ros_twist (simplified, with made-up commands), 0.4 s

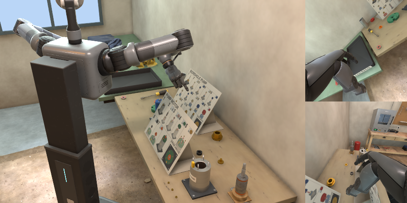R 438 -401 1118, 23 -44 -87, -88 -48 1, 50, tips 16 1 124, 28 91 125, 6 44 75, -13 40 67. L 601 419 1054, 12 16 -98, -82 57 -1, 49, tips 16 -1 124, 28 -91 125, 6 -44 75, -13 -41 66. Base. Camera -1019 -917 1857, 79 39 -48, 43 -90 -2

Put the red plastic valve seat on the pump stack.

right_twist: {linear: {x: 0.000, y: 0.000, z: 0.000}, angular: {x: 0.00, y: 0.00, z: 0.00}}
right_gripper: {position: 0.050}
right_thumb: {thumb_x: 0.000, thumb_y: 0.000, thumb_z: 0.000}
right_index: {index_x: 0.000, index_y: 0.000, index_z: 0.000}
right_middle: {middle_x: 0.000, middle_y: 0.000, middle_z: 0.000}
right_ring: {ring_x: 0.000, ring_y: 0.000, ring_z: 0.000}
left_twist: {linear: {x: 0.001, y: -0.003, z: 0.000}, angular: {x: 0.00, y: 0.00, z: 0.00}}
left_gripper: {position: 0.050}
left_thumb: {thumb_x: 0.000, thumb_y: 0.000, thumb_z: 0.000}
left_index: {index_x: 0.000, index_y: 0.000, index_z: 0.000}
left_middle: {middle_x: 0.000, middle_y: 0.000, middle_z: 0.000}
left_ring: {ring_x: 0.000, ring_y: 0.000, ring_z: 0.000}
cmd_vel: {linear: {x: 0.068, y: -0.002}, angular: {z: -0.188}}
